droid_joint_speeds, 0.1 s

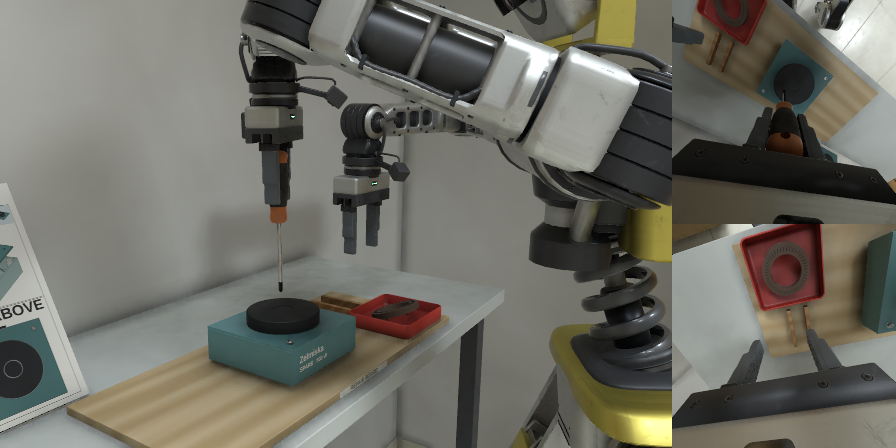R joints 103 80 -105 134 -90 88 -100, 308 -295 134, 0 -1 -100, 45 89 0, 60. L joints 112 -5 -97 72 114 -89 69, 410 -97 247, -1 0 -100, 11 99 0, 33. Torso joints 410. Base. Camera 220 721 368, 13 -97 -19, -99 -13 0

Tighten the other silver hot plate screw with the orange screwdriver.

[0.02, 0.00, 0.02, 0.00, 0.03, 0.03, 0.00, 0.45, 0.11, -0.37, -0.23, -0.54, 0.27, 0.07, 1.87, 0.79, -0.010, 0.000, 0.000, 0.00]
